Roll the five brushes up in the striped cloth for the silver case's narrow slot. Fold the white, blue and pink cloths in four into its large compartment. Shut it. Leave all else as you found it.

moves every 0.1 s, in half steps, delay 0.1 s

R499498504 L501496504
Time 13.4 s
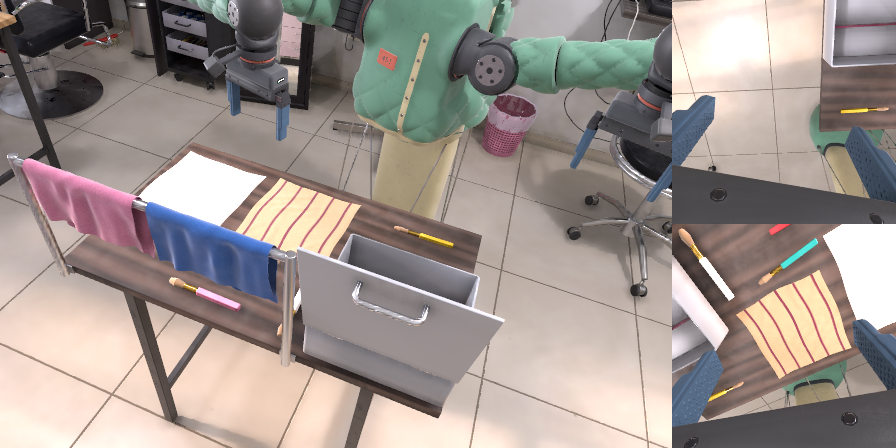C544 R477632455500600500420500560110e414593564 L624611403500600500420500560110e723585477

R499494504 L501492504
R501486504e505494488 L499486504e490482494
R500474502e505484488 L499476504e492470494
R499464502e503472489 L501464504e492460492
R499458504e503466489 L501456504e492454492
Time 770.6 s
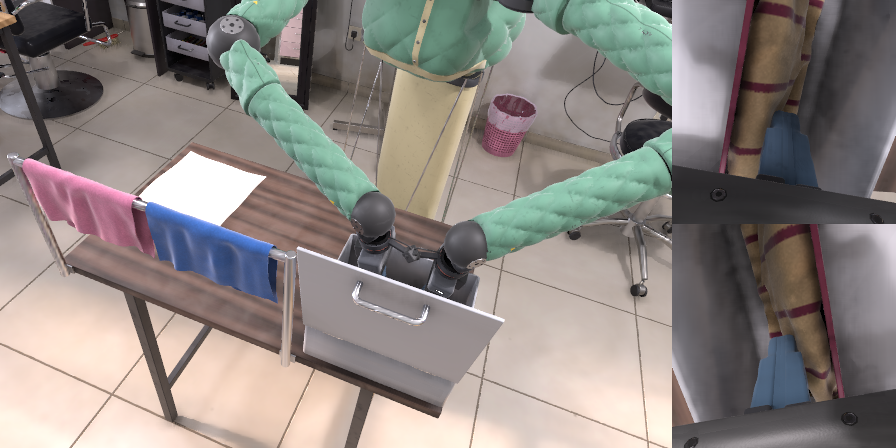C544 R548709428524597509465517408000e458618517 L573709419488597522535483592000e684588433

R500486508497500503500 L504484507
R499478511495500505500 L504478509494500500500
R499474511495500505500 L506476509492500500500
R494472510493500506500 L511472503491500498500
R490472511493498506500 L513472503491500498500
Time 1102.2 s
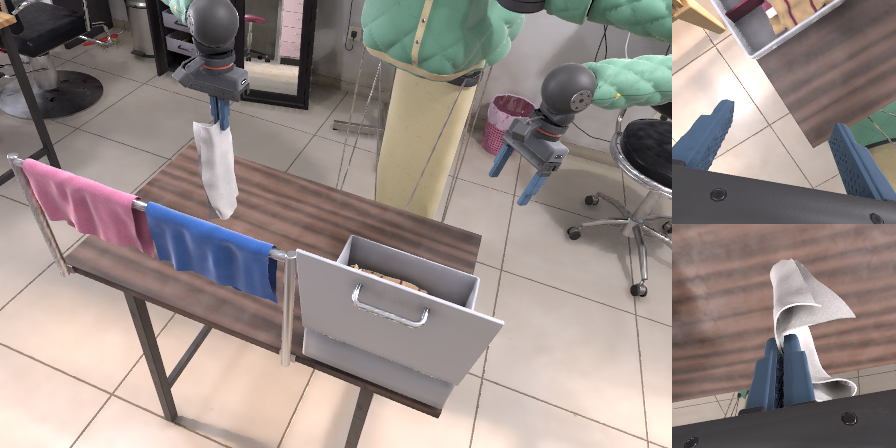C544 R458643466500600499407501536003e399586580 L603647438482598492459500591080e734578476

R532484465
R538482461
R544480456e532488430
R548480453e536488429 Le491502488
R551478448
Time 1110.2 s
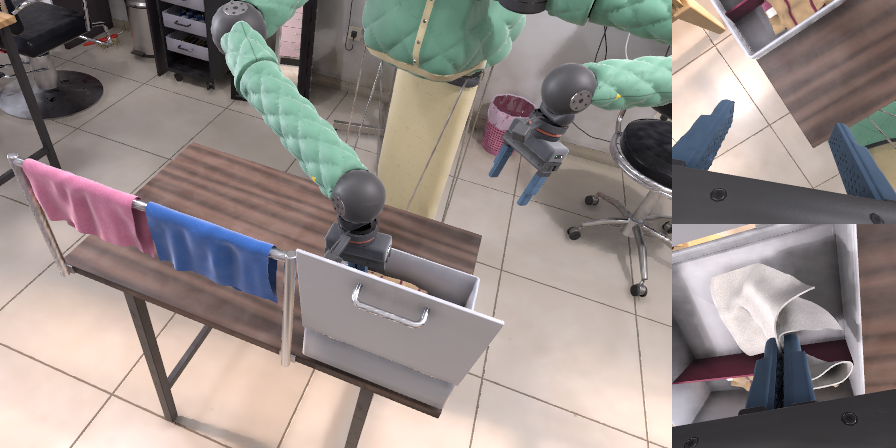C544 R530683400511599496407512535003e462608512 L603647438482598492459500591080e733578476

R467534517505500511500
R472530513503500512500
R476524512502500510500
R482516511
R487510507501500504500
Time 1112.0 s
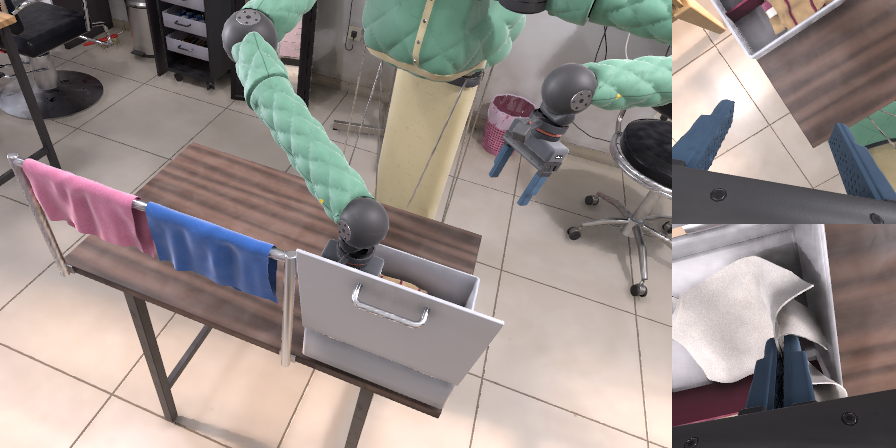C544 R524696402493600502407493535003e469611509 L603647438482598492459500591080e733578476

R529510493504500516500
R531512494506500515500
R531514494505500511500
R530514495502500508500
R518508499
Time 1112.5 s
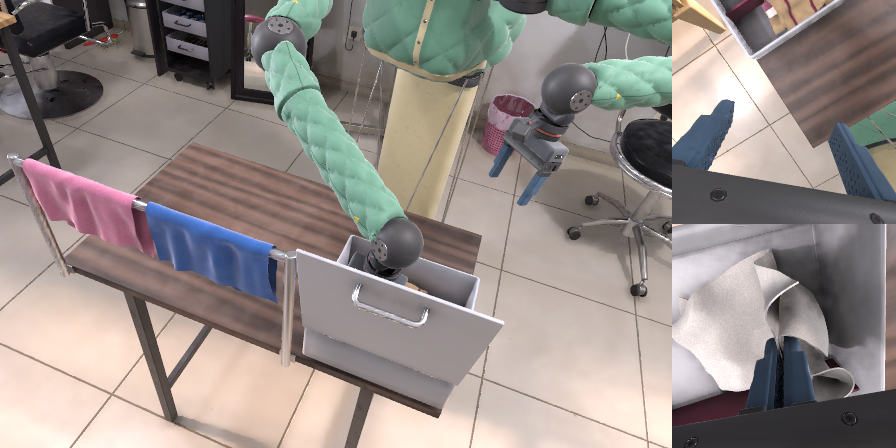C544 R533700399479598508409478535003e485611502 L603647438482598492459500591080e733578475

R507500502
hold
R499496502500500500500
hold
R501496504
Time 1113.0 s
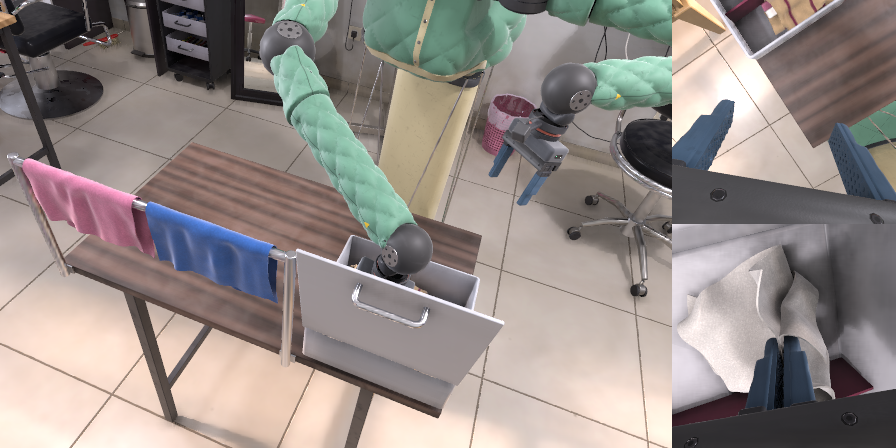C544 R535702398478597508409476535003e488612501 L603647438482598492459500591080e733578475

hold
hold
hold
hold
hold
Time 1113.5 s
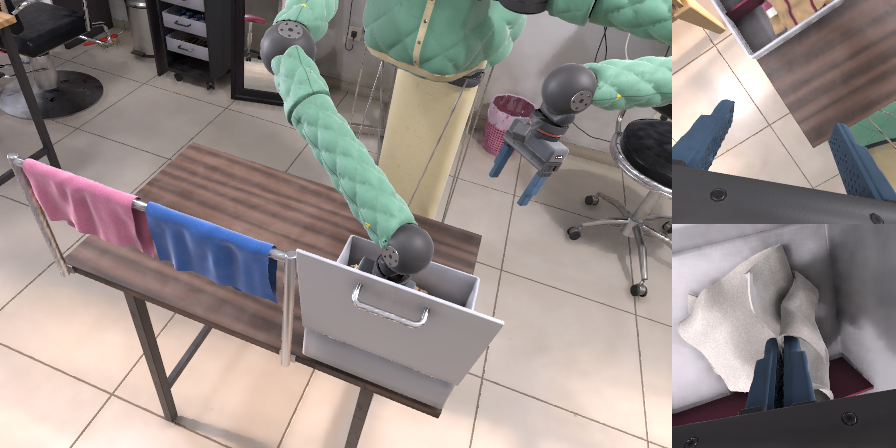C544 R535702398478597508409476535003e488612501 L603647438482598492459500591080e733578475

hold
R512506499
R528514495
R537520493500500498500
R537522491497500497500
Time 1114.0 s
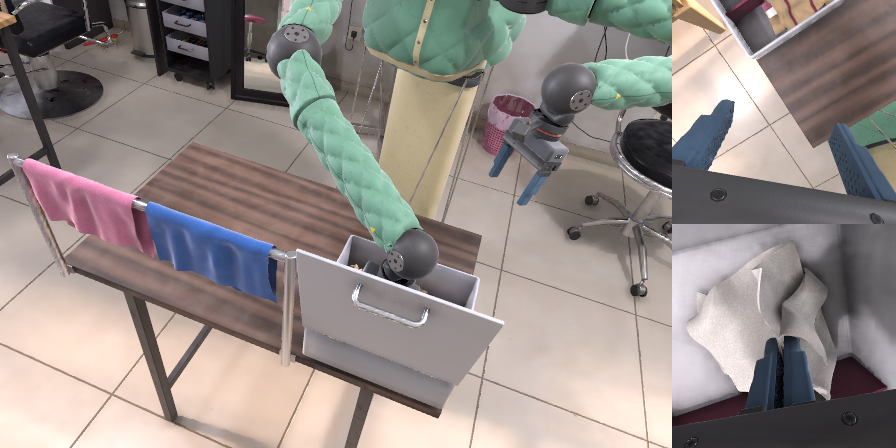C544 R539704397478597508409476535003e492613501 L603647438482598492459500591080e733578475

R533526494496500493500e558524493
R530528496496500491500
R524524496496500491500
R520516499496500493500
R508506500
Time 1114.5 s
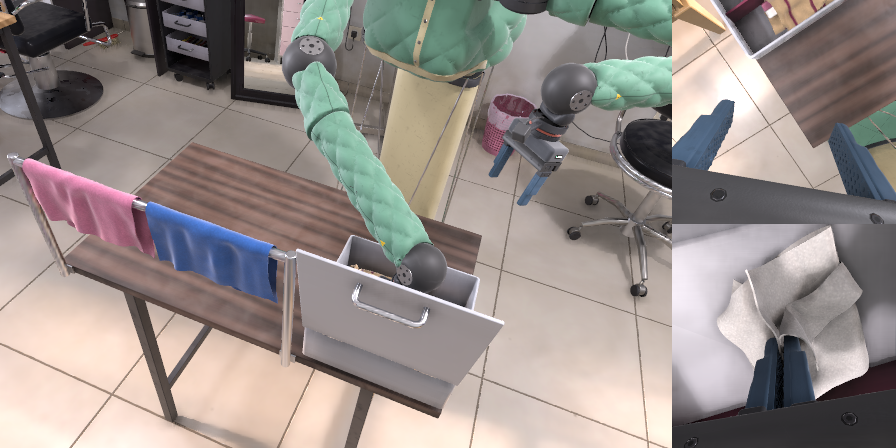C544 R547712395484599506408483535003e499618500 L603647438482598492459500591080e733578475

hold
hold
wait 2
R501496504500500500540
R501496504500500500540
R501496504500500500540
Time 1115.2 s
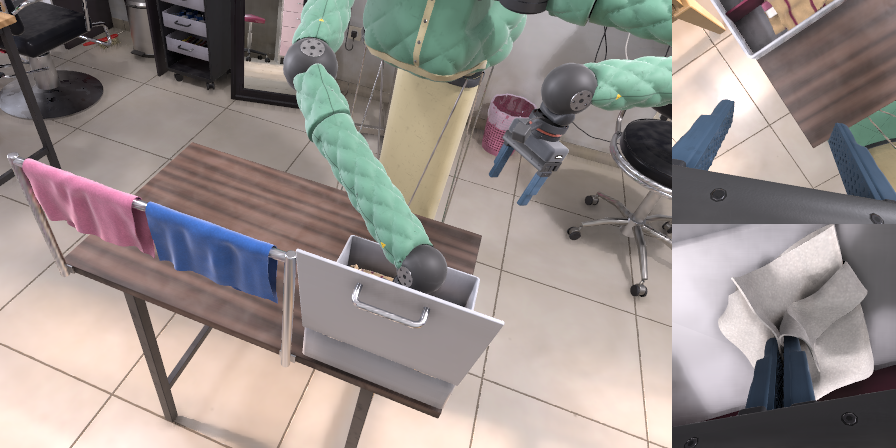C544 R548712395485599505408484535003e500619500 L603647438482598492459500591080e733578475

R499496504500500500534
hold
hold
hold
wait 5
R499480504498500499500
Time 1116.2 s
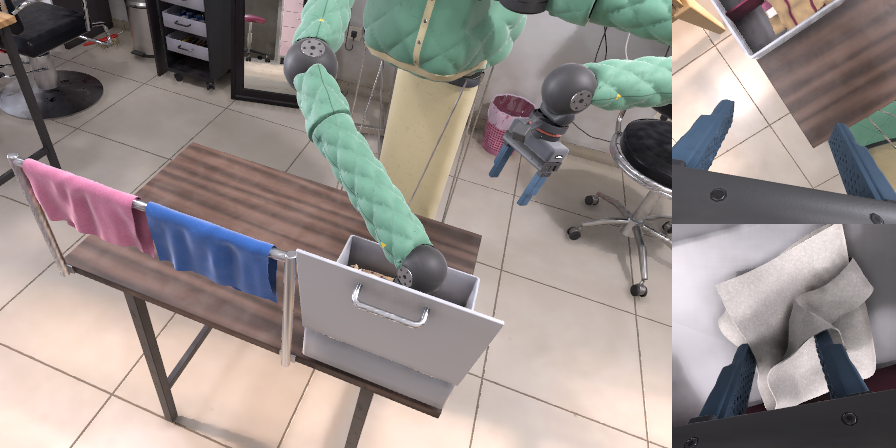C544 R548712395485599506408484535049e500619500 L603647438482598492459500591080e733578475

R500464506497500495500
R499452511498500492500
R500446515498500492500
R497446519496500491500e468478502
R496452526495500489500e460484506
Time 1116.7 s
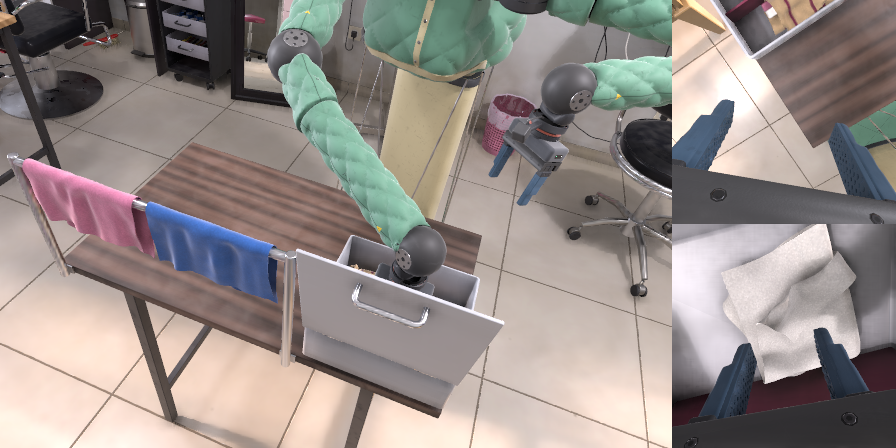C544 R548702397490599503407490535049e492616501 L602647438482598492459500591080e733578475

R494454533497500488500
R493460539497500488500
R493470537498500492500
R495480528499500494500
R498488517
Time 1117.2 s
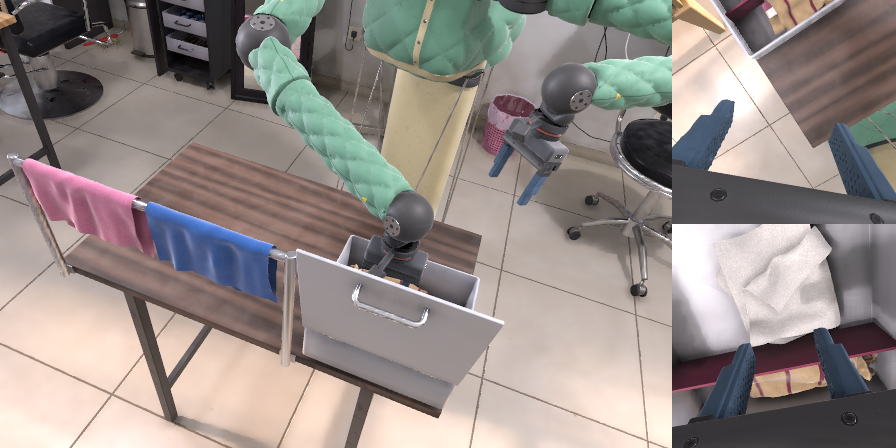C544 R546693405499600500406499535049e475612506 L603647438482598492459500591080e733578475

hold
R501496504
hold
R499494504 L499496502500500500497
R494482508500498500500 L493498498502498500500
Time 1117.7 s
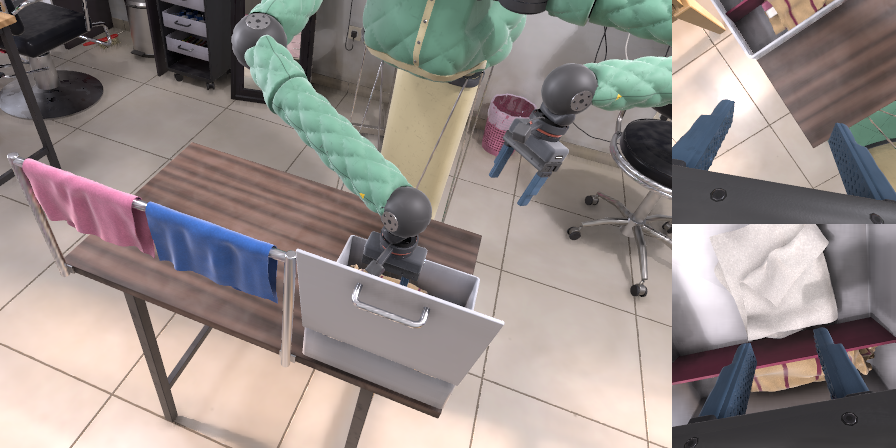C544 R546693406500600500407500535049e473612507 L603647438482598492459500591080e733578476

R486466512500496500500 L487500491502496501500
R479452516500494500500 L483504484505494503497
R476446521500492500500e479474505 L482506480507492502500
R472446526498488499500e468470510 L478508479507490502497
R462452530497486497500 L475510475507488504500
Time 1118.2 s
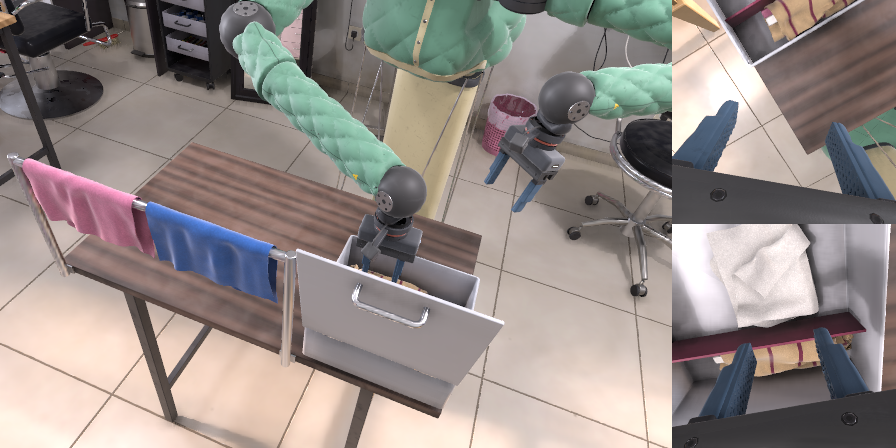C544 R541683409500600499405500530049e466607509 L599649434481598496455495589071e730579472

R454460539494482493500 L470512473510486506497
R446466547491476490500 L465514470513486509500
R438470555490472486500 L465516468513486509497
R433470561488470485500e414506567 L464518466513486509500
R428472566488470485500e412504576 L462518466513486509497
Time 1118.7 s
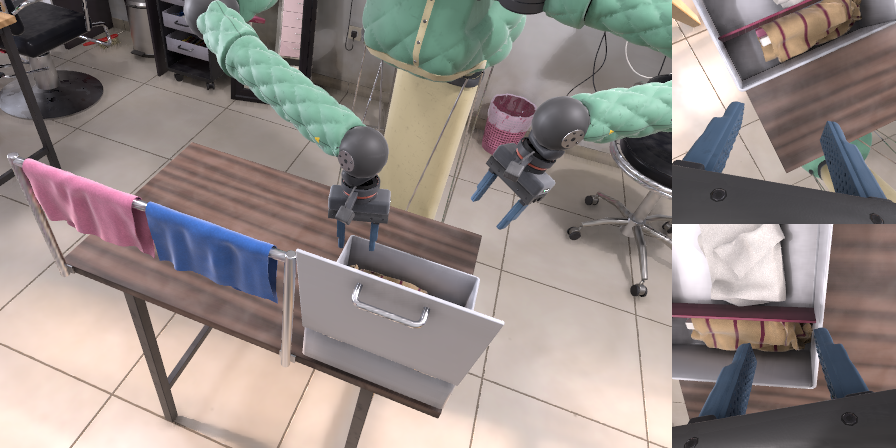C544 R530674418508600494401508513049e446603521 L592653426475597502446484583065e724581464

R427476570488470486500 L462518466511486510500
R424480573488472486500 L465518468511486510497
R420480574488470485500 L465520468513486509500
R418484575488470485500e430520598 L463522470513486509497
R420486574488472486500e438514596 L464522472513486509500
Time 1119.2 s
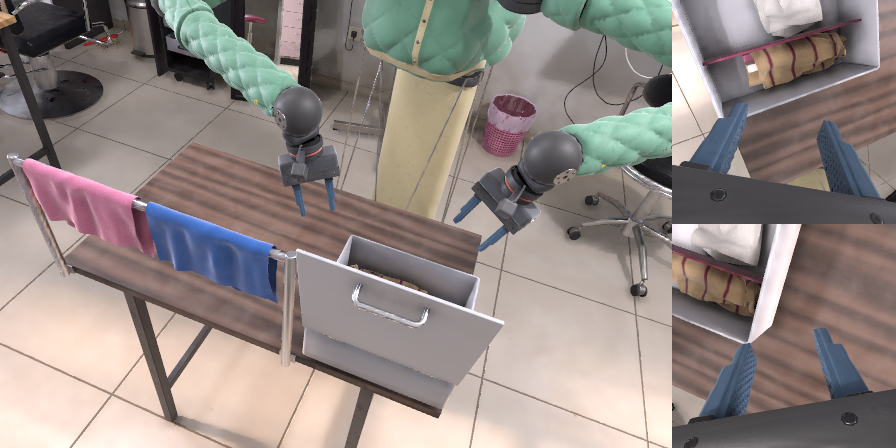C544 R507668438525596486404522481049e421605546 L581659415466593511437469571056e717584456

R419490572488472486500e446518596 L466522472513486509497
R419492572488470485500e451522599 L466524472513486509500
R420494568484472486500 L466524474513486509497
R420494566481474488500 L467526475513484509500
R423496561479478489500 L470526479511484510497
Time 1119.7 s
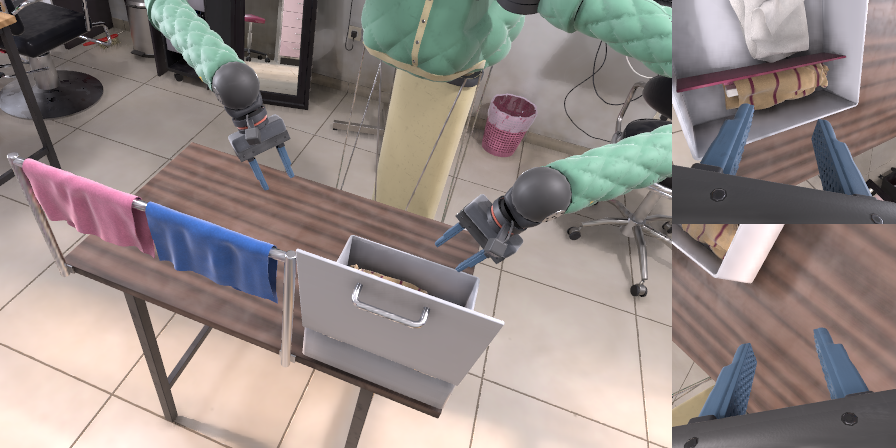C544 R486666456541590482416529454049e405609575 L572667407456588517432455558050e709589450

R421496563476478488500e475524603 L470530481511486510500
R421500563474478488500e479524604 L471534483510488508497
R419500562474478488500e486524599 L471534483510490508500
R423502561474478488500e492526591 L471540485510492508497
R422502559474478488500e497524585 L473542484508492508500e461524475
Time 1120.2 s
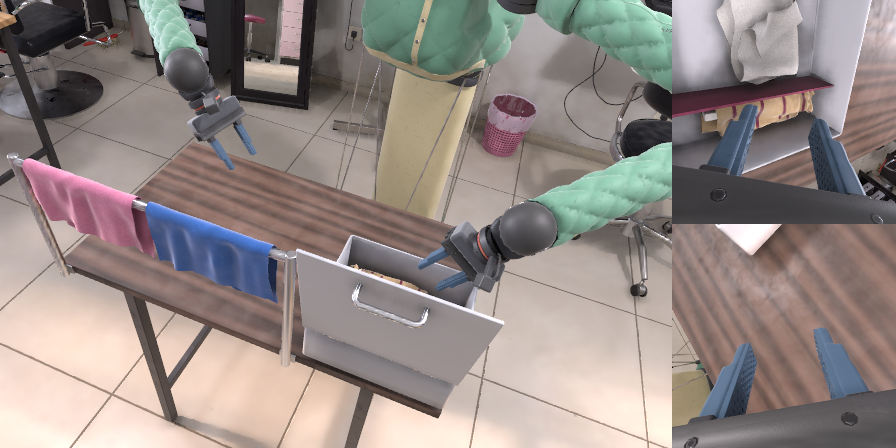C544 R465666472554579473431524432049e397614605 L564676402448583520430445545041e703593445

R419504562474478488500e500524581 L474546486508492508497e459526477
R422504559476478488500e503522569 L476546488508492508500e462530479
R426506556477480489500e507524558 L477546489508492508497
R431506553479480489500e508524547 L481546490508492508500
R440506546481482490500e506518533 L482540492508494506497
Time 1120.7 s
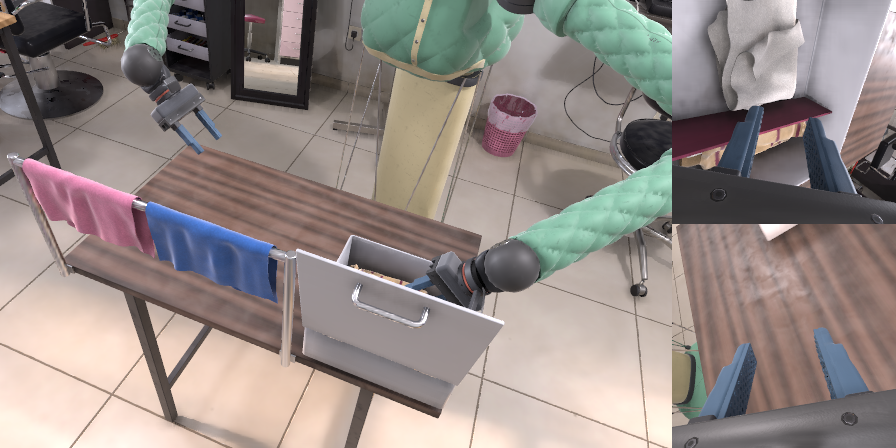C544 R446668485567568469446515417049e397619628 L558688398441577523431437536035e695599441

R443508543482484492500e507516527 L484540494508494506500
R450506538483486492500e507516519 L484534496505494505497
R455508534486488493500 L489530497503494503500
R462506530488490495500 L492526500503496503497
R468506527491492496500 L492520500503496503500
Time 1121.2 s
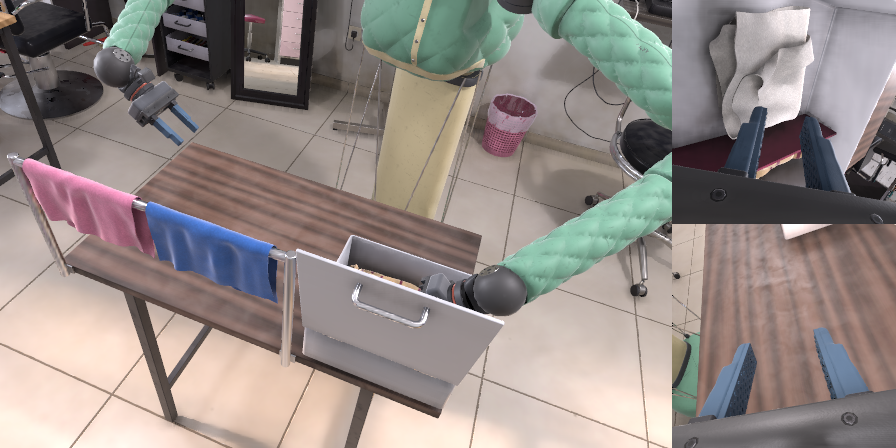C544 R430671496576557469460504408049e398622638 L554699396436573524433431528026e690606440

R474502519491494496500 L492516500503498503497
R482504517493494498500 L494512501
R490500509 L498506500
L500498500500498500500
hold
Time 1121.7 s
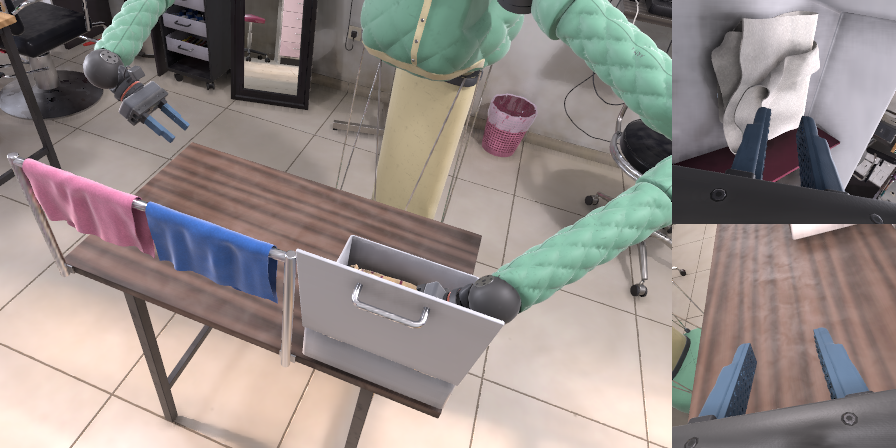C544 R425672500579553470464499407049e399624641 L552703395434571525434429525023e688609439

L500496502500500500500
R501498504
hold
R500500502
hold
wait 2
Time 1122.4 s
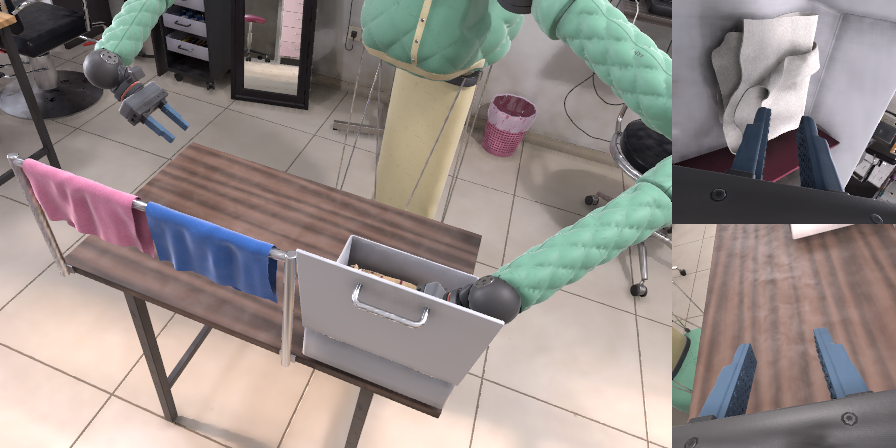C544 R425672500579553470464500407049e399624641 L552703395434571525434429525023e688609439

L502504500
L503512497
L501520498
R500498502 L499522496
L499522496
L500520498
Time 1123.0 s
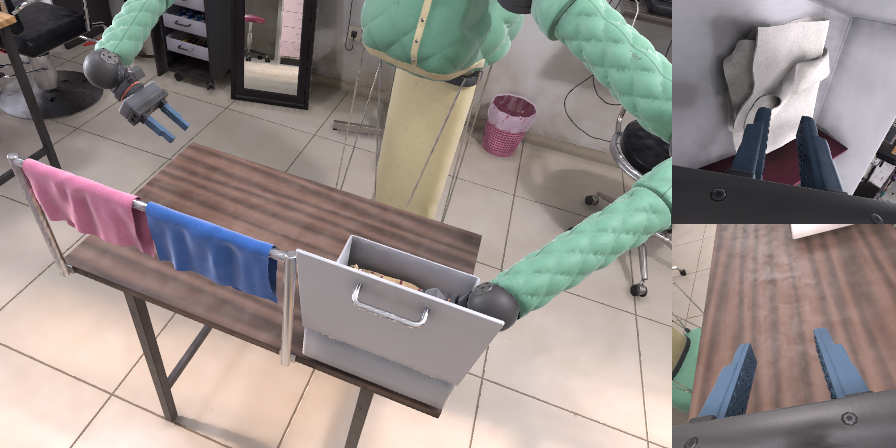C544 R425672500579553470464500407049e399624641 L552707394434571525434429525023e687611439

L493518504
L484516508
L476512512
L474508513e468512488
L476502512e470508487
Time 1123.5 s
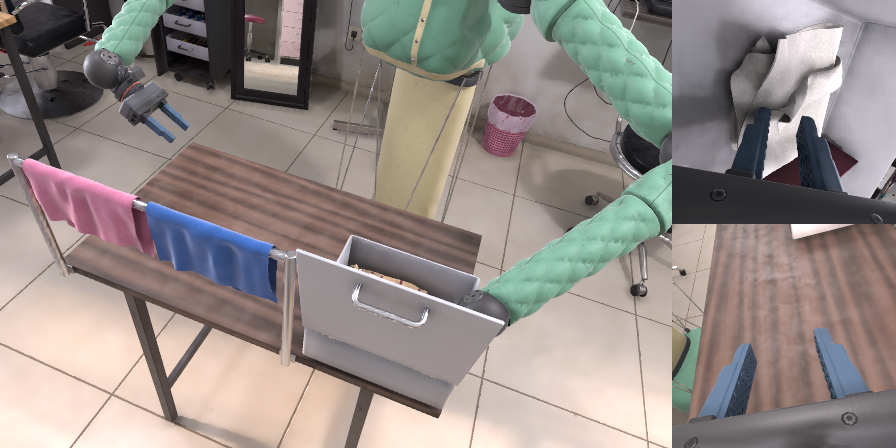C544 R425672500579553470464500407049e399624641 L550712394434571525434429525023e683615438

L478498510
L484498508
L489498507
hold
L499496502
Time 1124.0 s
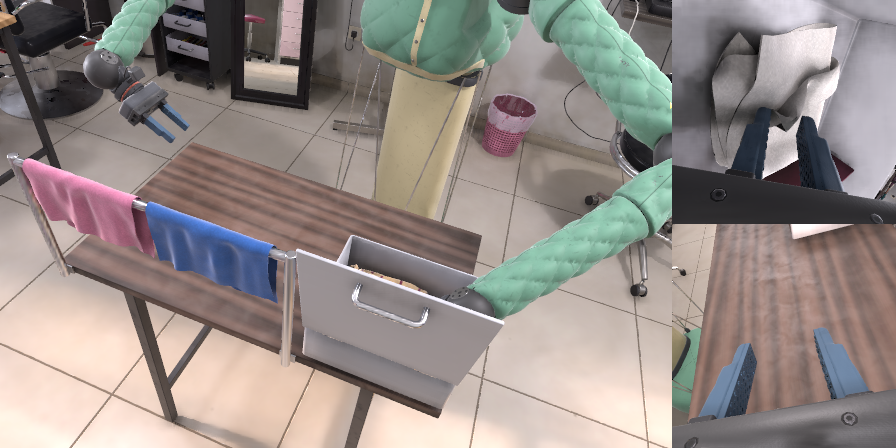C544 R425672500579553470464500407049e399624641 L544714397434571525434429525023e680615437

hold
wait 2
L499494502500500500517
L495490503
L493486506
L495488505
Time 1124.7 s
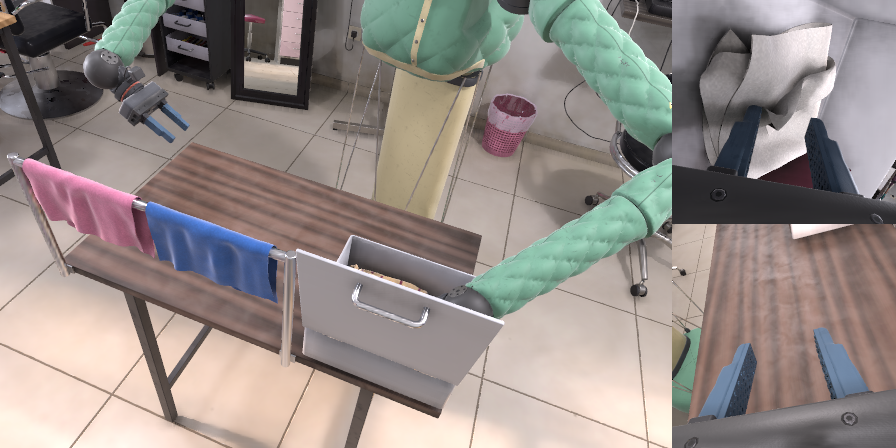C544 R425672500579553470464500407049e399624641 L543713397434571525434429525040e680615436

L499492502
hold
hold
hold
L489496507
L480498511
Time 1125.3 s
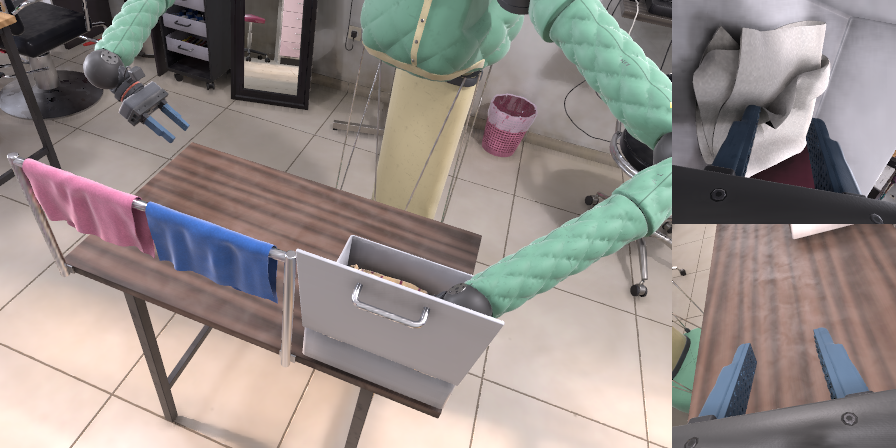C544 R425672500579553470464500407049e399624641 L542712397434571525434429525040e680615436

L484498510
hold
L500496502
hold
L502494501500500500497
L508484500497500497500
L516472498496500491500
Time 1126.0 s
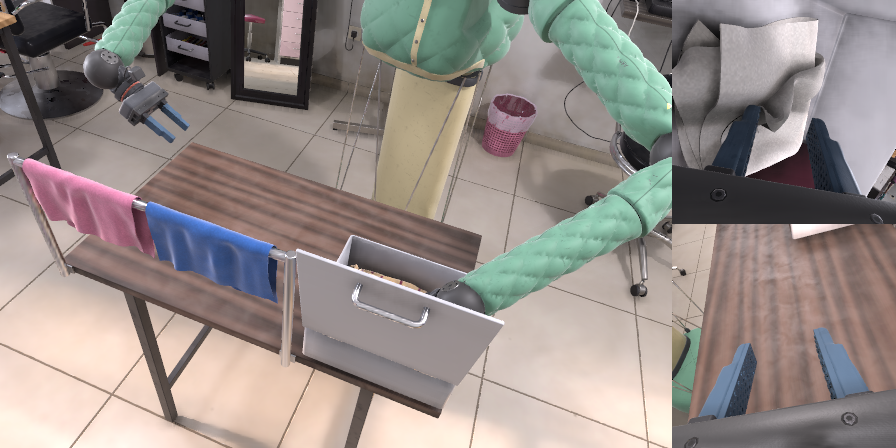C544 R425672500579553470464500407049e399624641 L540712398434571525434429525040e678615436

L518466497494500485497
L516468500493500481500
L511476503493500479500e479466483
L509480504492500475500
L505484505489500474500
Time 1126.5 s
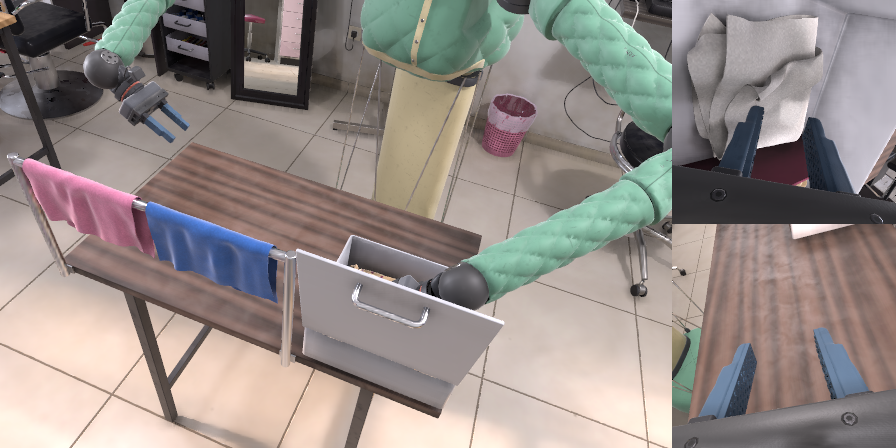C544 R425672500579553470464500407049e399624641 L544705398444580521425440528034e679606434

L506486507489500474500
L504486509491500473500
L504486507492500475500
L502488508490502476500
L502490510489500474500
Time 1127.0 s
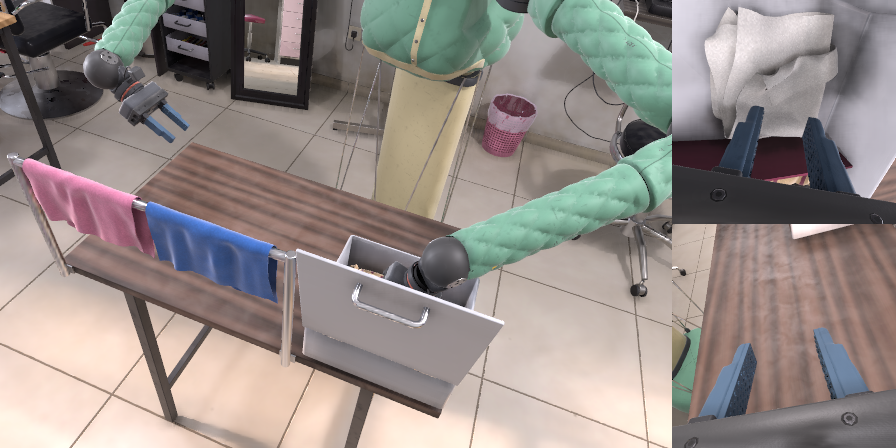C544 R425672500579553470464500407049e399624641 L545702399464592513413462532034e674599430

L497490511489500474500
L495492512489500474500e441490478
L493494512492500475500e443486479
L491494513493500479500
L491496513493500481500
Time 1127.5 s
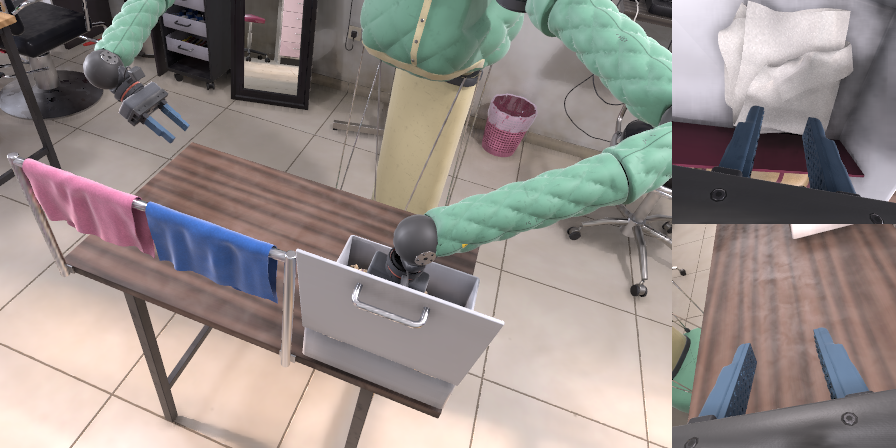C544 R425672500579553470464500407049e399624641 L544701402486599505407485535034e665595426

L491496513494500485500
L494496508495500489500
L496496507496500491500
hold
L500498502
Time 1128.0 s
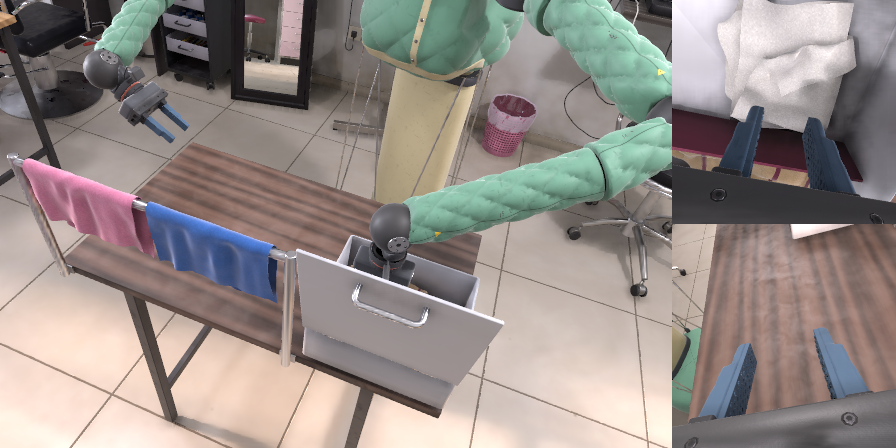C544 R425672500579553470464500407049e399624641 L541700404499600500406499535034e657594424

hold
hold
L499504496500502500497
L496514493500504500500
L493524487500506500500
